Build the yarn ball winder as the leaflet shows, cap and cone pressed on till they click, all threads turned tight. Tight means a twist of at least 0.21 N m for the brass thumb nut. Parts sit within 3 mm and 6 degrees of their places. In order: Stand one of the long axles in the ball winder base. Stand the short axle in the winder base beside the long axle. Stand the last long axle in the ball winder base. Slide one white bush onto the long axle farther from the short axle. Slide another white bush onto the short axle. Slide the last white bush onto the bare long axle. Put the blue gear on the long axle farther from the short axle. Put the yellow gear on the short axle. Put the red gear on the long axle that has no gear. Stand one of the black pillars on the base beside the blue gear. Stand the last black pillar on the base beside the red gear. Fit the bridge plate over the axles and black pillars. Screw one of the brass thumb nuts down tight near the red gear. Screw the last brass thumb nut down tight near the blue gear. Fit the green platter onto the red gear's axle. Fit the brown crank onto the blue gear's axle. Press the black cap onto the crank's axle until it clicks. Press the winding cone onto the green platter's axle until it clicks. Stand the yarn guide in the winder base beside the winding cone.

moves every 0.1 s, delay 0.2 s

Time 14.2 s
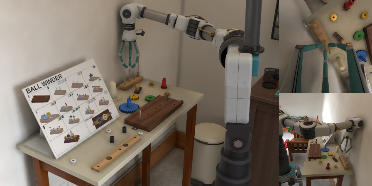C525 R484678736500600500495500400021t500483699i515508700m485508700e570618713

hold
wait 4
R501502499
R501506499
R501512499500501500500
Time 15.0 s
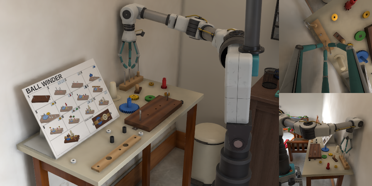C525 R484678736500600500495500400021t500483699i515508700m485508700e570618713

R501517499
R501523498
R501528498
R501530498
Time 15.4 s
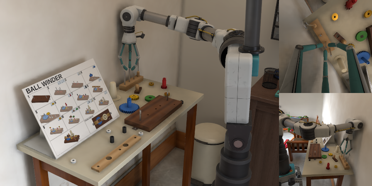C525 R484683736500600500494500400022t500483699i515508700m485508700e570620713

R501529499
R501525499
R501520499t500503500i497499500m503499500
R500514499t500505500i495498500m505498500
